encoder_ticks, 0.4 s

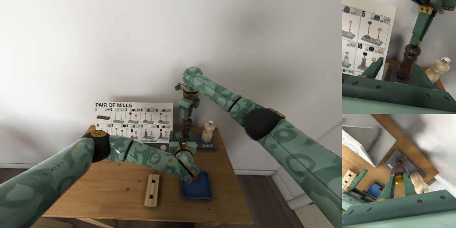R joints 84 7 -66 52 109 -124 -149, 604 -85 205, 0 -1 -100, 80 -59 0, 24. L joints 75 2 -110 94 32 -116 -32, 528 -46 154, 96 0 -27, 0 -100 0, 82. Torso joints 336. Base. Camera 152 1 601, 76 1 -65, 1 -100 0
3006,2123,1300,2644,3287,633,352,24,2898,2072,800,3123,2416,722,1688,82,336,0,0,2048

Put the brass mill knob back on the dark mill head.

3029,2129,1244,2636,3318,669,924,0,2899,2072,800,3122,2416,723,1688,82,336,0,0,2048
